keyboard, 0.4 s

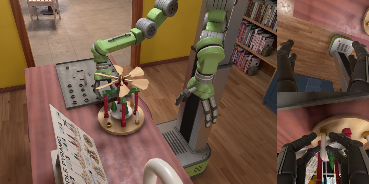R -138 799 983, 12 86 -49, 96 2 27, 26, tips 19 -21 146, 18 21 147, -18 13 148, -18 -12 148. L 240 601 675, 0 100 -1, -62 0 79, 126, tips 18 74 147, 18 -74 147, -18 -74 147, -18 74 147. Base. Camera 879, 3 61 79, 100 -4 0

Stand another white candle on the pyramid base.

R> a2 f1
